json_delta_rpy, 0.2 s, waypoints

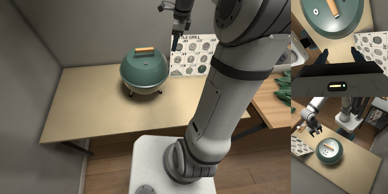R 556 44 1123, 0 1 -100, 98 -18 0, 76. Camera -6 155 1490, 54 3 -84, 6 -100 0

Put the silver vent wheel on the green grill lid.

{"arm": {"position": {"x": -2.8, "y": -49.1, "z": -23.2}, "rotation": {"roll": -0.5, "pitch": -0.1, "yaw": -6.5}}}
